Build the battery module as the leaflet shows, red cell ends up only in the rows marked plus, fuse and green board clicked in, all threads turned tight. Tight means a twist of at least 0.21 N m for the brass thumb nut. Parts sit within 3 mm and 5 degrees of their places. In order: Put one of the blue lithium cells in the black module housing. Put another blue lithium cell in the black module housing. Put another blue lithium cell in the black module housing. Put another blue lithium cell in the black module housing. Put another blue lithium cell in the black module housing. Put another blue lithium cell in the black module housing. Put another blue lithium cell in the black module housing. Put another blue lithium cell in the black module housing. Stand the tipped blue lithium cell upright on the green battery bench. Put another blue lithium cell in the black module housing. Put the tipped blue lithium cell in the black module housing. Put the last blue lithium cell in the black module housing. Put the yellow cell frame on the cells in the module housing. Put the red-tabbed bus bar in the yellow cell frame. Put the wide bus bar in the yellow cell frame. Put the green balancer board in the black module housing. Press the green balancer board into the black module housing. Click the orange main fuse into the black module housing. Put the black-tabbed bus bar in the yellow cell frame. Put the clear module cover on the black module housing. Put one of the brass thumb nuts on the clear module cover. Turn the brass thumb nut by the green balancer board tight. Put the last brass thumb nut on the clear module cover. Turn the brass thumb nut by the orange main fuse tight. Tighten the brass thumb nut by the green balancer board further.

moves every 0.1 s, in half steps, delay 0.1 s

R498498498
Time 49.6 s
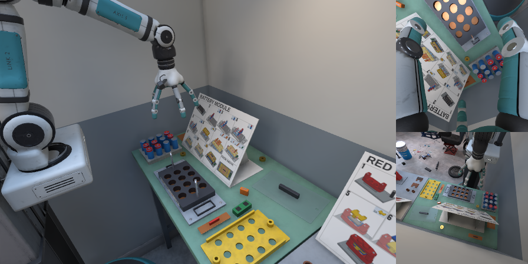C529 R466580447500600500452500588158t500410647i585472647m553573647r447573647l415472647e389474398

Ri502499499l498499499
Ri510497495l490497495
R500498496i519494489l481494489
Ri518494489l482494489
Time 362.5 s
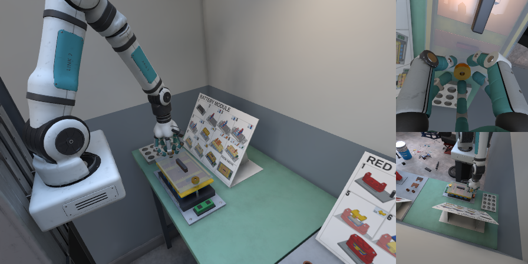C529 R455631448500600500400500504038t500473646i526491647m516522647r484522647l474492646e426482404

R498498498500396500500
R500498496500402500500
R500498496500438500500
R500498498500478500500
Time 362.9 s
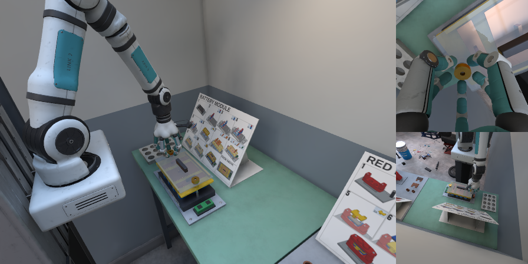C529 R455631448500600499429500430038t500473646i526491647m516522647r484522647l474492646e426482404

R498498498
hold
Rt500501500i498501500m499499500r502498500l501500500
R500498496502504500500t500505500i494502500m497496500r504496500l504501500
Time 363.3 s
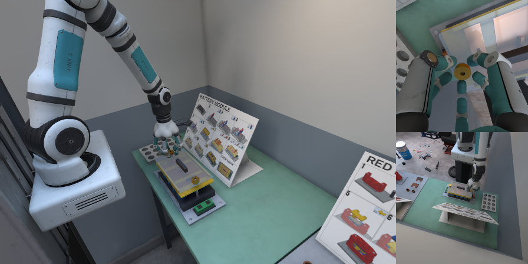C529 R455631448500600499431500427037t500473646i526491647m516522647r484521647l474492646e426482404

R500498496502508500500r504496500
R498498498500512500500t500505500i494502499m497496500r504495499l504501500
R498500498500512500500t500505500i494502499m497496500r503495499l504501500
R498500498502510500500t500505500i499501499m497496500r500499499l504501500
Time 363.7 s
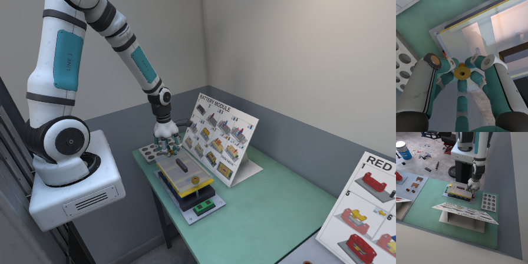C529 R455631448500600500426500432027t500479647i521493647m513518647r488518647l479493646e426482404

R498498496502516500500t500499500m499500500l504501500
R498500496500550500500l505502500
R498500498500584500500t500505498i494502498m496495497r503495498l504501498
R498500498500600500500t500511495i488504495m492490494r507491495l509503494
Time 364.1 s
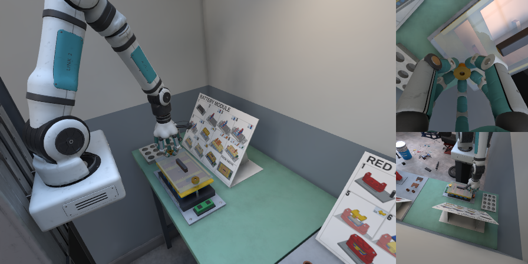C529 R455631448500600500411500454028t500478647i521493647m513518647r488518646l481494648e426481403

R498498496500604502500t500515493i482506491m488485490r510486492l515504491
R498498496500604502500t500515493i482506490m488485490r510486491l516504491
R498498496500604500500i483506491
R498498498500604500500t500514493l516503491
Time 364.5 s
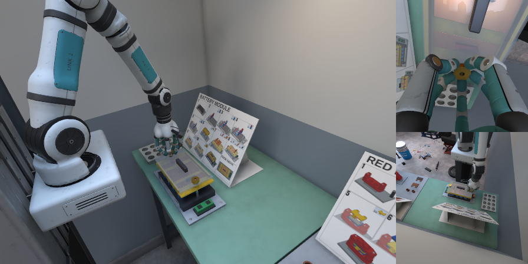C529 R455631448500600500407500538024t500480647i519494647m512516647r488516646l481495646e426482403

R498498498500604500500
R498498498500604500500
R496498498502604500500
R496498498502604500500
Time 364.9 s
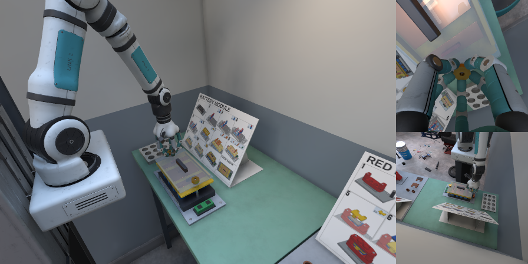C529 R455631448500600500460500592024t500480647i519494647m512516647r488515646l481494646e426482403

R498498498500604502500i484504491m490486491r512488491
R498498498500604502500
R498498498500604500500
R496498498502604500500
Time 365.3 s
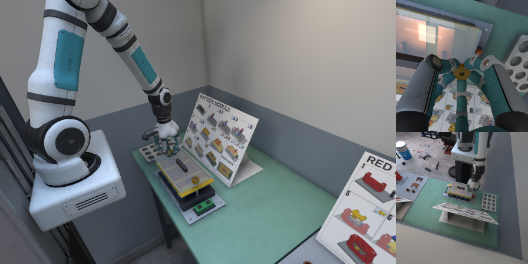C529 R455631448500600500527500596024t500480647i519493646m512516647r488516646l481494646e426482404

R496498498502604500500
R498498498500604500500
R498498498500604502500
R498498498502604500500
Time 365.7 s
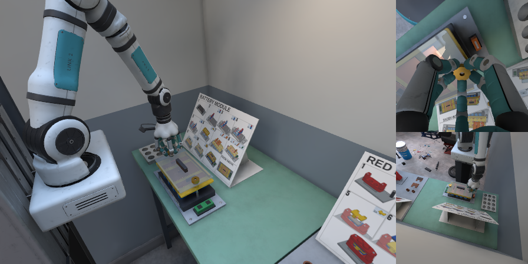C529 R455631448500600500587500550024t500480647i519493646m512516647r488516646l481495646e426482404

R498498498502604500500i485505492l517501491
R498498498500604500500
R498498498500604502500
R498498500500604500500
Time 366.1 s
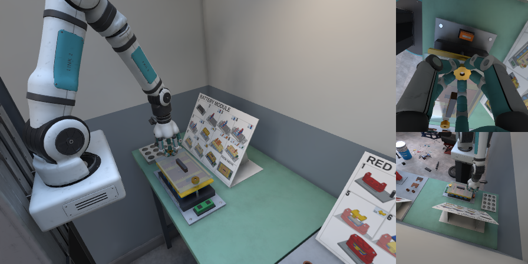C529 R455631448500600500597500475024t500480647i519494647m512516647r488516646l481494646e426482404

R498498498500604500500
R498498498502604500500
R498498498502604500500
R498498498500604500500
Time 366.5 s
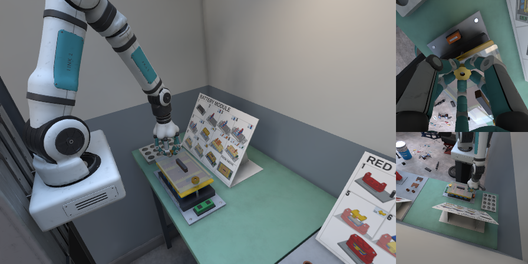C529 R455631448500600501552501414024t500480647i519494647m512516647r488516646l482494646e426482404

R498498498500604500500i483503491r512487491l515502492
R498498498500604500500
R498498498500596500500
R498498498500560500500
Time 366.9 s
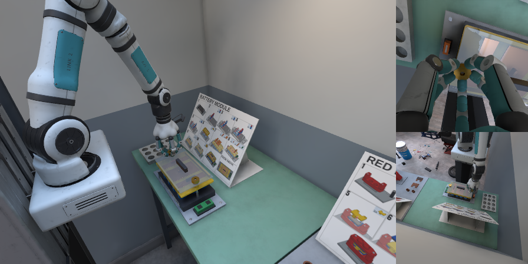C529 R455632448500600500478500403024t500480647i520493647m513516647r489516646l482494646e426482404

R498498498500522500500
hold
hold
R500498498502496500500t500511495i487503494m491489493r508490494l512502494
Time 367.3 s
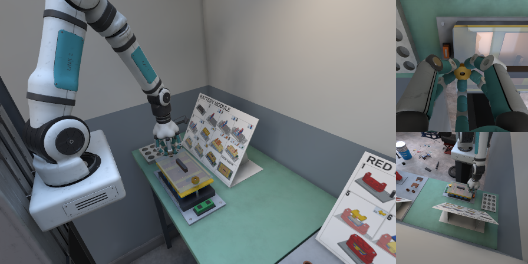C529 R455632448500600500461500408024t500480647i520493647m513516647r489516646l482494646e426482404

R500498498502490500500t500504498i495501498m497496498r503497498l504501498
R498498498500488500500t500499500i500499500m501500500r500501500l499500500
R498498498500482500500i500499500m501500500
R500500498500450500500t500499500i500499500m501500500r500501500
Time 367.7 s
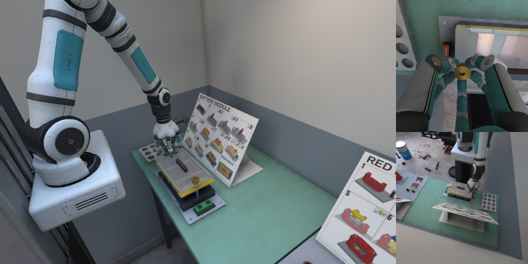C529 R455631448500600500467500406027t500478647i521493647m514517647r488517646l481494646e426482404

R500500498500414500500i500499499m500500499l499500499
R500498498500398500500t500497499i502499499m502502499r499502499l497499499
R500498498500396500500t500495499i505498499m503505499r497505499l494498500
R500498496500396500500i504499500r496506500
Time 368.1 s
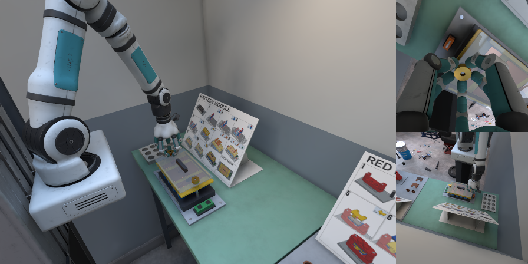C529 R455631448500600500538500407032t500476647i523492647m515520647r486519646l478493645e426482404

R498498496500396500500m501503500r497504501
R498498498500396500500m500501500r499501501
R498498498500396500500
R500498498500396500500
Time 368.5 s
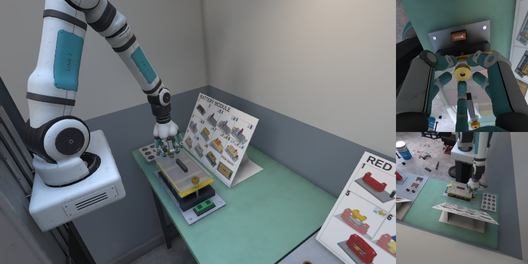C529 R455631448500600500592500460039t500473646i526491647m516522646r484523647l474492646e426482404

R500498496500396500500
R500500496500396500500
R498500498500396500500
R498498498500396500500
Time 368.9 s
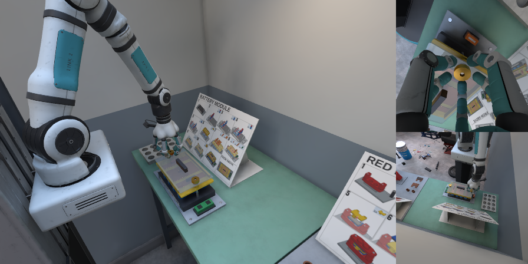C529 R455632448500600500593500536039t500473646i526491647m516522646r484522647l474492646e426482404

R500498498500394500500
R500498498500396500500
R500498498500396500500
R498498498502396500500
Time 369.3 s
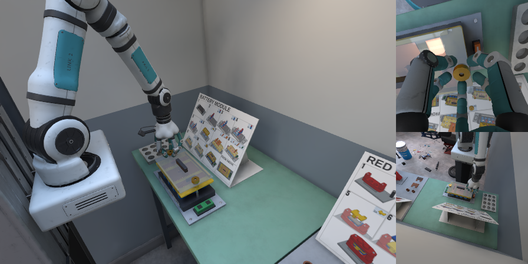C529 R455632448500600500549500587039t500473646i526491647m516522646r484522647l474492646e426482404

R498498496502396500500
R500498496500396498500
R500498498500396498500
R498498498500394500500
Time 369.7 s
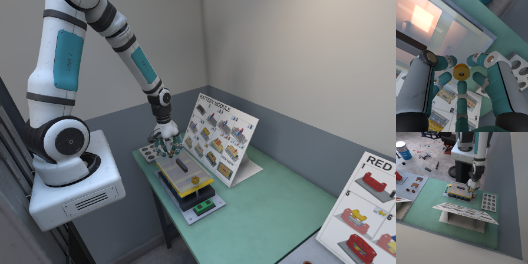C529 R455631448500600501465499594039t500473646i526491647m516522646r484522647l474492646e426482404

R498498496500394500500
R500498496500396498500
R500498498500396498500
R498498498500396500500
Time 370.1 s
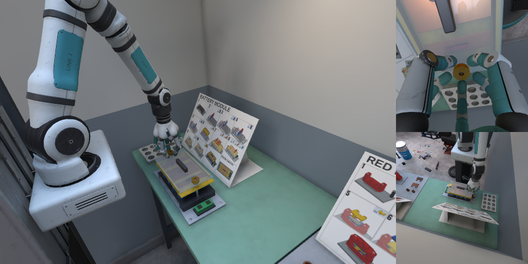C529 R455631448500600500409500541039t500473646i526491647m516522646r484522647l474492646e426482404

R498500498500396500500
R500500498500396500500
R500498498500396500500
R500498496500396500500
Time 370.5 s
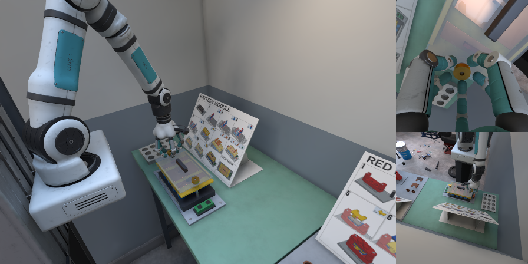C529 R455632448500600500403500474039t500473646i526491647m516522646r484522647l474492646e426482404

R500498496502402498500
R498498498502440500500
R498498498500478500500
hold
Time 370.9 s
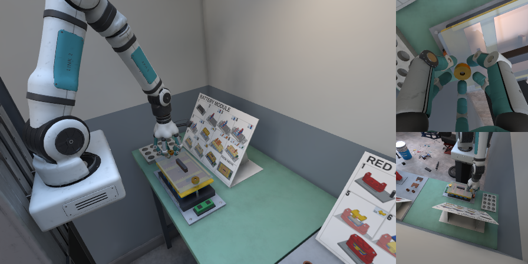C529 R455632448500600500432500426039t500473646i526491647m516522646r484522647l474492646e426482404

hold
R500498498500506500500t500501500i498501500m499499500r501498500l501500500
R500498498500510500500t500504500i495502500m497496500r503496500l504501500
R500498498500512500500r503496500
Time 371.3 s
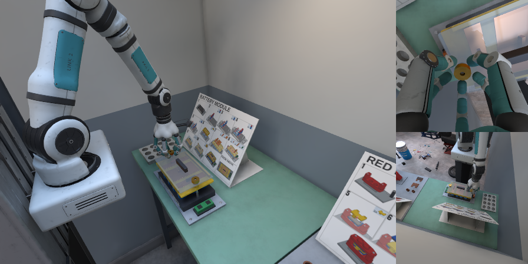C529 R455632448500600500430500429036t500474646i524492647m516521647r485521647l475492646e426482404

R500498498500512500500t500504500i495502500m497496500r503496500l504501500
R500498496500510500500t500504500i495502500m497496500r503495500l504501500
R498498496500516500500t500504500i499500499m497496500r503495500l504502500
R498498498502550500500t500499500i500500499m500500499r500499499l504502500
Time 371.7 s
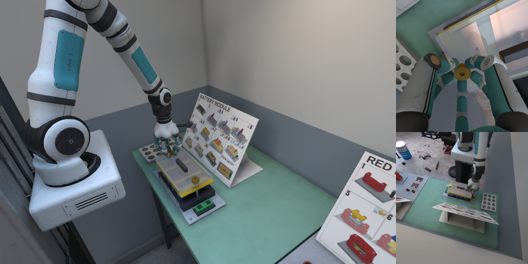C529 R455632448500600500425500434027t500478647i520493648m513518647r487517647l479493646e426482404

R498498498500584500500t500501499i496502498m498498498r502497498l501500499
R500498498500600500500t500506497i489505496m494493496r505492496l506502497
R500500498500604500500t500511495i484506492m491488493r509487492l513503492
R500498498500606500500t500513494i481507490m490486491r511485490l516505491
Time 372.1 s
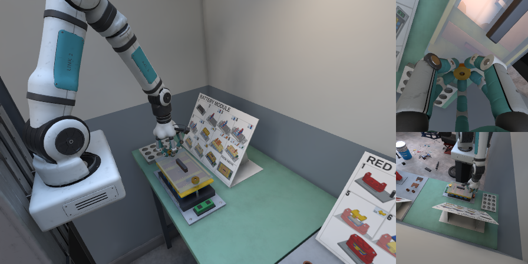C529 R455632448500600500401500490025t500479646i520493647m512517646r489516647l480494646e426482404

R500498498500604500500l516504491
R498498498500604500500
R498498498500604500500
R498498498500604500500m491487492
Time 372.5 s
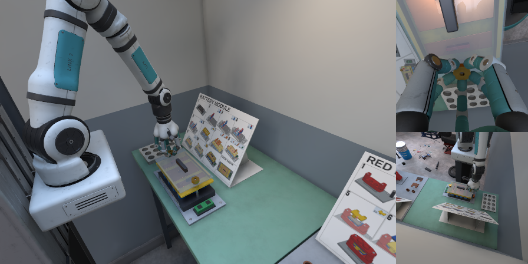C529 R455632448500600500429500570023t500480646i519492647m511516646r489516646l481495646e426482404

R498498498500604500500
R498498498500604500500
R498498498500604500500
R498498498502606500500i483508490m492487492r510485490l516502492
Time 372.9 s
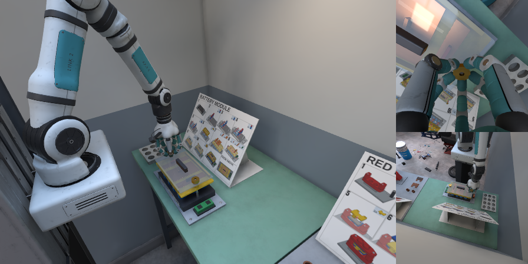C529 R455632448500600500488500599023t500480646i519492647m511516646r489516646l481495646e426482404

R498498498502606500500
R498498498500604500500
R498498498500604500500
R498498498500604500500
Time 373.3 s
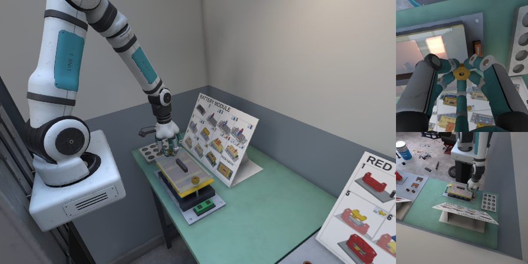C529 R455632448500600500569500572023t500480646i519493647m511516646r488515646l480494646e426482404

R498496498502604500500
R498498498502604500500
R498498498500604500500
R498496498500604500500
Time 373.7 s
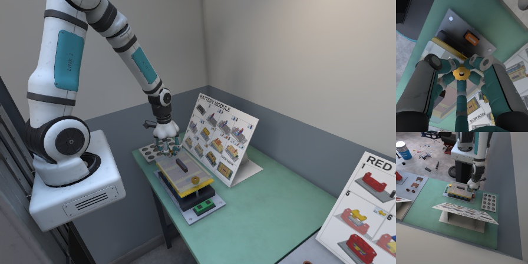C529 R455632448500600500599500513023t500480646i519493647m511516646r488515646l480494646e426482404

R498498498500604500500
R498498498502606500500
R498496498502606500500
R498496500500604500500i482507490m493486493
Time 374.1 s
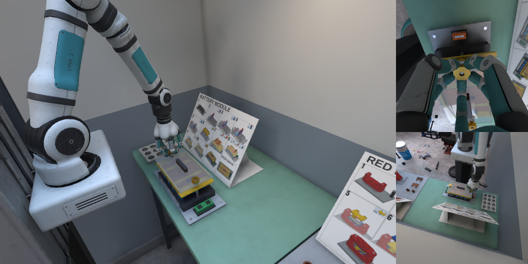C529 R455632448500600500573500432023t500480646i519493647m511516646r488515646l481495646e426482404

R498498500500604500500
R498498500500604500500
R498496498502604500500
R498498498502604500500
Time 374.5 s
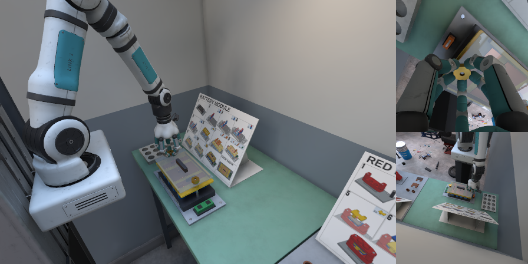C529 R455632448500600500504500400024t500480646i519493647m512516646r489516646l481495646e426482404

R500498500500598500500
R500496500500562500500
hold
Rt499511494i481508489m492485491l514502493
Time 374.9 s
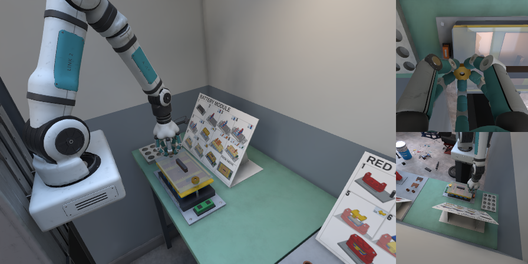C529 R455632448500600500459500409024t500480646i519493647m512516646r489516646l481495646e426482404

hold
Rt499508496i486506492m494489494r507488493l511502495
R500498498500496500500t500503499i495502498m498496498r503496498l504501498
R500498498500490500500t500499500i501500500m500501500r500501500l500500499
R498498500502488500500l499500500
R498498498502480500500m501500500r500501500
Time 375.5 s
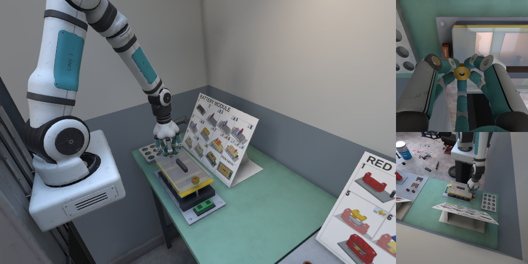C529 R455632448500600500463500407027t500478647i521493647m512518647r488517647l480495646e426482404

R500498498500448500500t500499500i500499500m501500500l499500500
R500498498500414500500t500497500i502498500m502501500r498502500l497499500
R500498498500400500500t500495500i506498499m504504499r496505499l495498500
R500498496500396500500t500496500r496505499
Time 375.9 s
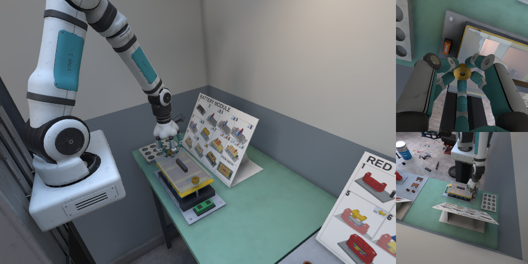C529 R455632448500600500507500400031t500476647i522492647m514519647r487519647l478494646e426482404

R498498496500396500500i503500500m502502500r498503500
R498498498502396500500i501500500l499499500
R500498498502396500500
R500500496500396500500
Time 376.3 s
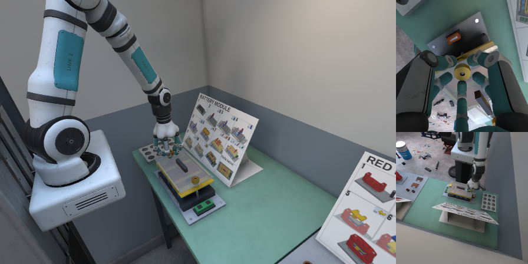C529 R455632448500600500568500427038t500473647i526491647m516522647r484522647l475493646e426482404

R500500496500394500500
R498498498500394500500
R498498498500396498500
R498498498500396498500
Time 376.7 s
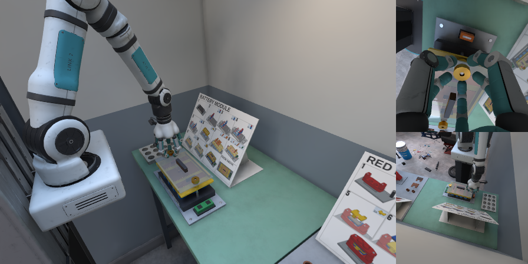C529 R455632448500600500600500497038t500473647i526491647m516522647r484522647l475492646e426482404

R500498498500396500500
R500498498500396500500
R500498496500396500500
R498498496500396500500
